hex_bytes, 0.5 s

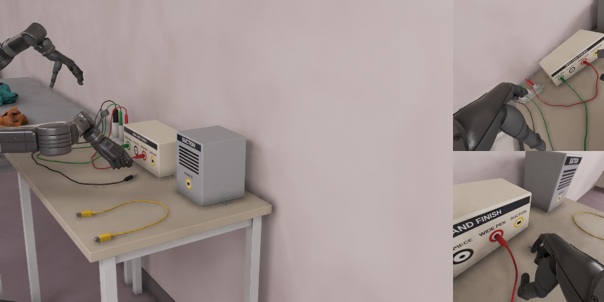R -386 666 1873, 17 88 45, 86 10 -51, 29, tips 16 16 107, 16 78 107, 6 43 74, -10 40 66, -21 39 60. L -637 394 2079, 0 100 0, -84 0 -55, 96, tips 15 12 123, 21 -106 124, 4 -106 125, -13 -107 122, -28 -104 102. Base. Camera 702, 1 31 95, 100 -2 0

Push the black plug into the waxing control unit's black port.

596AA267573A840730B0E8008008008008008008008008008008008008008008008058027FF800800800000800800800800800800800800800800800800800800800800800800
